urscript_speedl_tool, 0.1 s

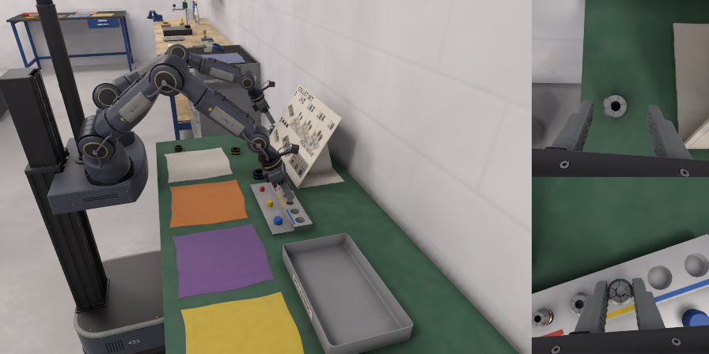R 79 670 1024, 46 89 1, 2 0 -100, 25. L 23 656 1650, 47 88 10, 20 0 -98, 54. Base. Camera 1596, 0 51 86, 100 0 0

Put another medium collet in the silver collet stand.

speedl(in_tool([-0.012, -0.002, 0.024, 0.00, 0.00, 0.00]), a=5) # right
rq_move(255) # right
speedl(in_tool([0.000, 0.000, 0.000, 0.00, 0.00, 0.00]), a=5) # left
rq_move(128) # left
set_base([0.000, 0.000, 0.00])
